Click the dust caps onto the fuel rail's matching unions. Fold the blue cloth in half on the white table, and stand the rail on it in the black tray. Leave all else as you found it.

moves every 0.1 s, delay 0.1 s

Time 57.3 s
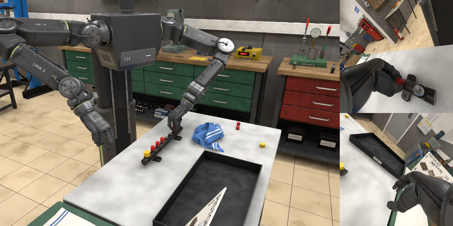C523 R447604434500600500584500446031t513518605i520561605m505561606r492534555l482533550e366520464 L507633524500600500591500542008t511472604i520450606m505454604r491464547l482465543e568553583

L499494502t504494499i499504499m501498502
Lt503495499m501499501r500501501l500500501
Lr500501502l501501502
Lr500501503
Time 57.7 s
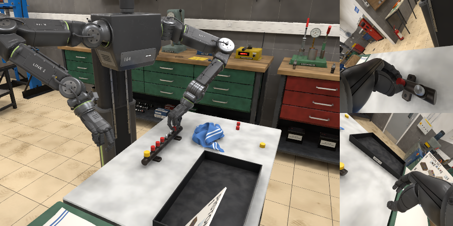C523 R447604434500600500584500446031t513518605i520561605m505561606r492534555l482533550e366520464 L507632524500600500591500542011t512474605i521449606m506451606r491464548l482465544e568553583

hold
hold
L500496502t501497499i499503499
L500493502t499500500i500501500m500501500r500500499
L500486501t500501500i500499500m500499500
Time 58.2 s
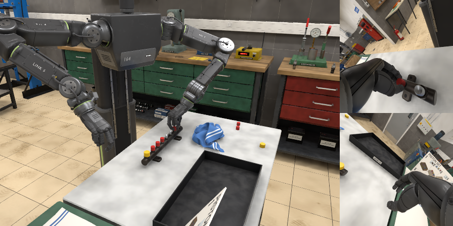C523 R447604434500600500584500446031t513518605i520561605m505561606r492534555l482533550e366520464 L507632524500600500591500542013t512475605i521449606m506450606r491465550l482466545e568553583

L501480502t500501500i500499500m500498500
L509472504500496500500t500502500i500497500m500497500
L520469508500492500500t500506500i500493500m500492500r500500502l500500501
L535476512500485500500t501508499i499491499m500490499l500501503e505479538
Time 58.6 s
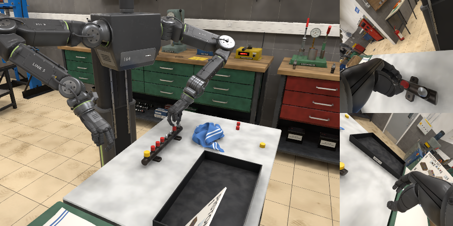C523 R447604434500600500584500446031t513518605i520561605m505561606r492534555l482533550e366520464 L510623525500600500589500546018t512477605i521446606m506447606r492465550l482466545e570548588

L546488516500481500500t501506499e502482545
L553497518500478500500r500500502l500501503e498486548
L555500519500477500500i500499500e495488547
L556500519500477500500r500500502
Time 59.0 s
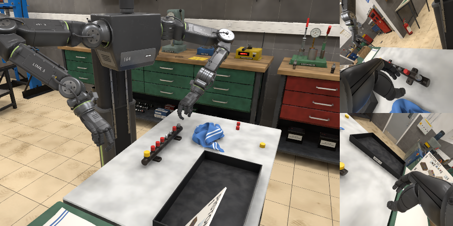C523 R447604434500600500584500446031t513518605i520561605m505561606r492534555l482533550e366520464 L524620529500600500577500564031t513482604i520439605m506439605r492465552l482467548e570542605

L555500519500477500500t500500501l500500502
L555500518500477499500r500500502
L555500518501477499500
L555500518501477499500t500499500r500501501
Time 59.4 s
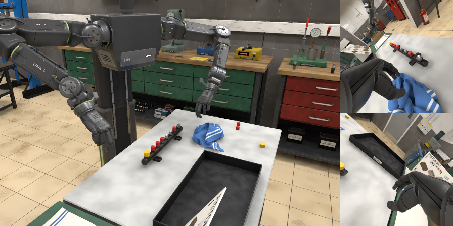C523 R447604434500600500584500446031t513518605i520561605m505561606r492534555l482533550e366520464 L544620535500600500556501583031t513483605i520439605m506439605r492465554l482467550e567539618

L555500519500477500500
L555500519500477500500
L555500519500477500500r500501501
L555500518500477499500
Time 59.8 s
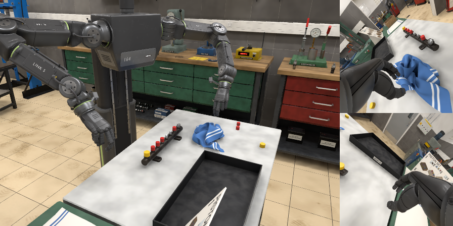C523 R447603434500600500584500446031t513518605i520561605m505561606r492534555l482533550e366520464 L564620541499600500531500595031t513482605i520439605m506439605r492466555l482467550e564537625

L554501518500477499500
L550507517500478499500
L542515514500481499500e502501496
L529525510500487499500e505506489
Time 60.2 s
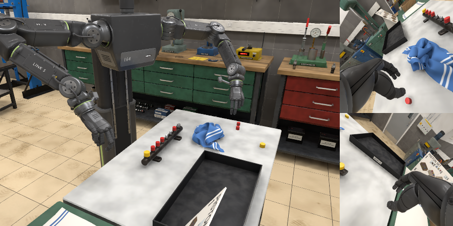C523 R447603434500600500584500446031t513518605i520561605m505561606r492534555l482533550e366520464 L583621546499600500504500600031t513482605i520439605m506439605r492467556l482467550e563537627

L517530505
L507524503
hold
hold
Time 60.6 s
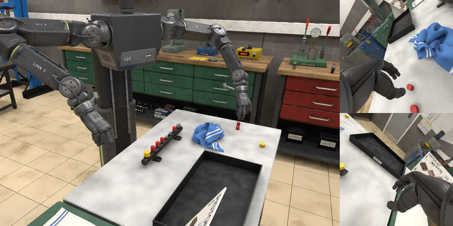C523 R447604434500600500584500446031t513518605i520561605m505561606r492534555l482533550e366520464 L589630548500600500496500600030t513482605i520439605m506439605r492467556l482467550e565540623

hold
hold
L498513500
L498525500
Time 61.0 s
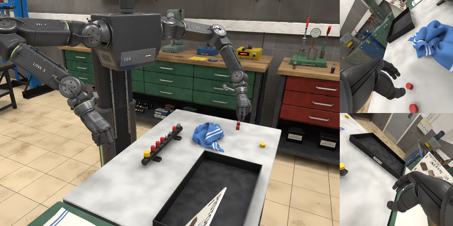C523 R447603434500600500584500446031t513518605i520561605m505561606r492534555l482533550e366520464 L589631548500600500496500600030t513482605i520439605m506439605r492467556l482467550e565541623

L498534500
L498532500
L498522501
hold
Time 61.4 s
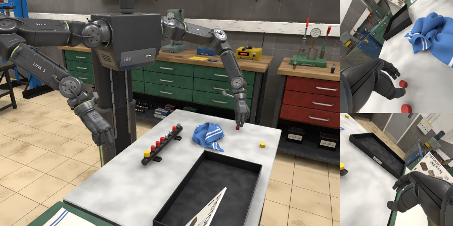C523 R447604434500600500584500446031t513518605i520561605m505561606r492534555l482533550e366520464 L588642548500600500496500600030t513482605i520439605m506439605r492467556l482467550e565548619

hold
L499500500
hold
Lt500497500i500503500m500503500
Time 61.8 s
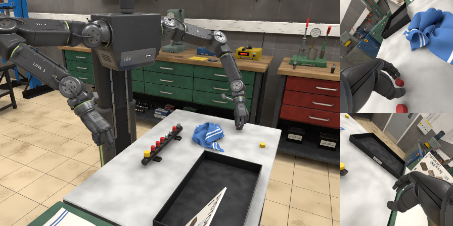C523 R447603434500600500584500446031t513518605i520561605m505561606r492534555l482533550e366520464 L588643548500600500496500600030t513482605i520439605m506439605r492467556l482467550e565548619

Lt500495500i500505500m500505500
Lt500495500i500505500
Lt500495500i500505500m500505500
Lt500496500i500505500m500505500
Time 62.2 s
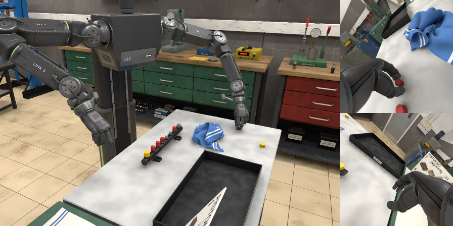C523 R447604434500600500584500446031t513518605i520561605m505561606r492534555l482533550e366520464 L588643548500600500496500600021t513477605i520444605m506443605r492467556l482467550e565548619

Lt500496500i500505500m500505500
Lt500495500i500505500m500505500
Lt500497500i500505500m500505500
Lt499500500m499500500
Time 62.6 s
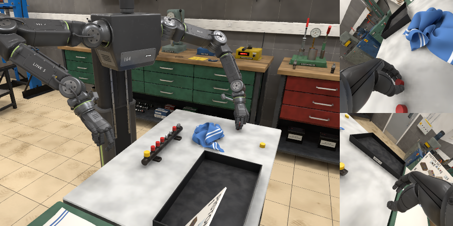C523 R447603434500600500584500446031t513518605i520561605m505561606r492534555l482533550e366520464 L588643548500600500496500600013t513474605i520449606m506448606r492467556l482467550e565548619

Lt500494498i499502499m499502498r500500499l501500499
Lt501488496i499503498m499504497r500500498l501500498
Lt501489497i499502499m500504498r500500497
L500497501t501493498l501500498
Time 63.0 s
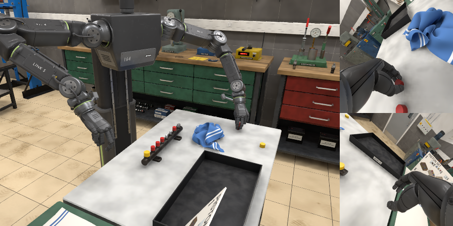C523 R447603434500600500584500446031t513518605i520561605m505561606r492534555l482533550e366520464 L588643548500600500496500600011t513473604i520450605m505448605r492467554l482467549e565548619

L500484501r500500498l500500498
L499469501t500495499r500500498l500500498
L497453500m500504499r500500498l500500498
L493445498e496470520
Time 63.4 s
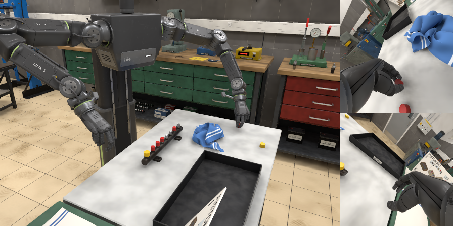C523 R447604434500600500584500446031t513518605i520561605m505561606r492534555l482533550e366520464 L588635548500600500496500600012t513473605i520450606m505448605r492467552l482467546e565542622

L479451493500499500500t500492498i500503499r500499498l500499498e495474518
L463464486500498501500t501491497i500504498m500504498
L449480480500498501500t501490497m500505498r500499498
L442491477500498501500t501491497r500499498l500499499
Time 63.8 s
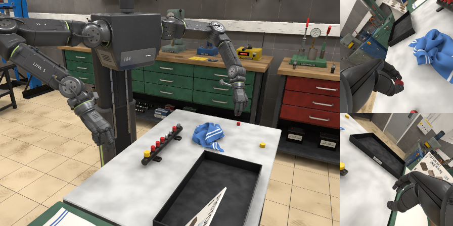C523 R447603434500600500584500446031t513518605i520561605m505561606r492534555l482533550e366520464 L580621545500600500494500600011t513473604i520451605m505448605r492466550l482466545e563535627

L439498476500498500500l500499499
L439499476500497500500l500499499
L439499477499497500500
L439499477499497501500i499503499r500499499l500500499
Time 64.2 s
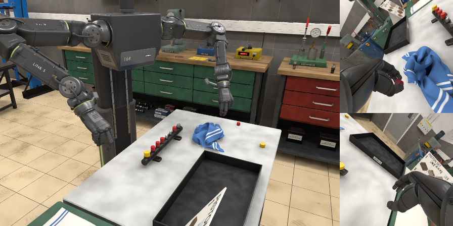C523 R447604434500600500584500446031t513518605i520561605m505561606r492534555l482533550e366520464 L556620536501600501491499600011t513472604i520451605m506448605r492465548l482465544e565539623

L439499477499497501500
L440499476499497501500e508525464
L440499476499497500500e507528458
L440500477
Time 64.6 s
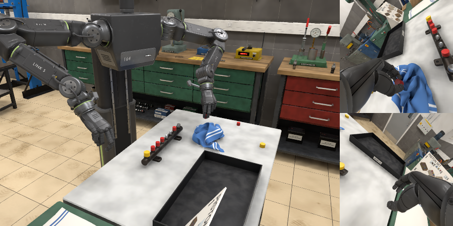C523 R447604434500600500584500446031t513518605i520561605m505561606r492534555l482533550e366520464 L538620529500600500488500599011t513472604i520451605m506448605r492464547l482465543e567548612

L439499477500498500500
L439500478500498500500
L440501478500497500500e488539442
L445504480e483537445
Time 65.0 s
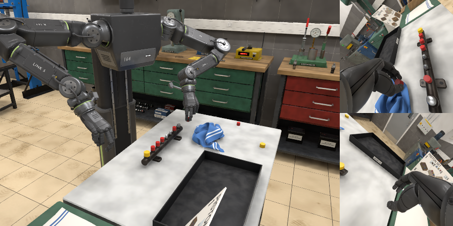C523 R447604434500600500584500446031t513518605i520561605m505561606r492534555l482533550e366520464 L516620521500600500485500599011t513472604i520451605m506448605r492464547l482465543e565561594

L459512485499498500500e483530460
L476518492
L490516498
Lt501493498
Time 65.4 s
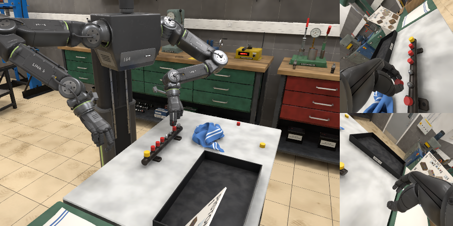C523 R447604433500600500584500446031t513518605i520561605m505561606r492534555l482533550e366520464 L503625516500600500483500598011t513472604i520451605m506448605r492464547l482465543e560570583

Lt501494499i499502500m499504499l500500501
Lr500500501
Ll501500501
L500500501t500494498m500504498
